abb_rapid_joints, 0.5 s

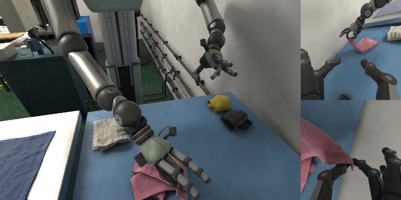R joints 32 -7 -31 48 -9 -20 7, 744 106 953, 70 47 -53, 41 34 84, 0, tips 0 -9 145, 23 78 145, 0 8 148, -23 78 145. L joints -49 50 16 120 -15 13 93, 429 310 1070, 78 -55 -31, -62 -57 -54, 45, tips 0 33 145, 23 -99 133, 0 -30 147, -23 -98 133. Torso joints 935. Base. Camera 904 4 1378, -77 14 -62, 19 98 -2
T_ROB_R: MoveAbsJ [32.4,-7.3,-31.4,47.9,-8.9,-20.5,7.4], vmax, fine, tool0;
T_ROB_R: g_MoveTo 0.0;
T_ROB_R: Set_thumb [0.0,-8.8,145.3];
T_ROB_R: Set_index [23.0,78.0,145.2];
T_ROB_R: Set_middle [0.0,7.7,147.9];
T_ROB_R: Set_ring [-23.0,77.6,144.7];
T_ROB_L: MoveAbsJ [-49.5,50.1,15.8,120.1,-14.8,13.2,93.0], vmax, fine, tool0;
T_ROB_L: g_MoveTo 45.3;
T_ROB_L: Set_thumb [0.0,32.5,145.0];
T_ROB_L: Set_index [23.0,-98.7,132.6];
T_ROB_L: Set_middle [0.0,-30.4,146.9];
T_ROB_L: Set_ring [-23.0,-97.8,133.3];
Set_torso [935.0];
Set_base [0.0,0.0,0.0];

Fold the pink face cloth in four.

T_ROB_R: MoveAbsJ [30.7,-7.5,-26.5,49.5,-6.8,-22.7,12.3], vmax, fine, tool0;
T_ROB_R: Set_thumb [0.0,17.2,130.3];
T_ROB_R: Set_index [23.0,78.3,144.7];
T_ROB_R: Set_middle [0.0,-31.0,122.1];
T_ROB_R: Set_ring [-23.0,77.4,144.8];
T_ROB_L: MoveAbsJ [-49.4,50.2,15.8,120.1,-14.9,13.3,93.0], vmax, fine, tool0;
T_ROB_L: Set_thumb [0.0,33.2,145.0];
T_ROB_L: Set_index [23.0,-102.1,129.2];
T_ROB_L: Set_middle [0.0,-30.9,146.8];
T_ROB_L: Set_ring [-23.0,-102.5,128.6];
